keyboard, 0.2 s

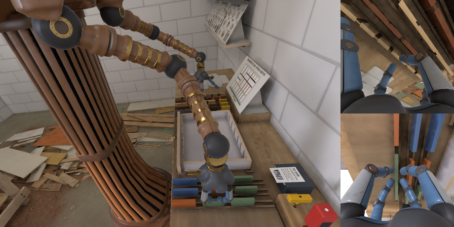R 91 687 386, -1 100 0, 74 0 68, 31, tips 0 -26 179, 25 0 178, 0 25 178, -25 0 178. L 176 684 1299, 0 100 0, -4 0 -100, 19, tips 0 21 178, 140 0 162, 0 -18 177, -145 0 159. Base. Camera 793, -8 56 82, 99 13 0

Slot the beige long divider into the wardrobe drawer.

R> f11 z3 L> f10 z4 thumb 0 3 3 index 1 0 -1 middle 0 -8 3 ring -5 0 -4
